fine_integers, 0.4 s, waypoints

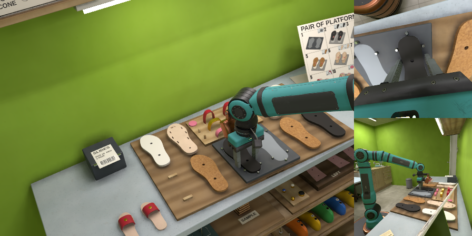R 595 106 859, 1 1 -100, 29 96 1, 60. Camera 15 870 1746, 62 -53 -58, -71 -69 -13
59472,10603,85889,4624,31027,130,5975

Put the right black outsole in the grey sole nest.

58686,8459,88315,4762,31012,127,5975
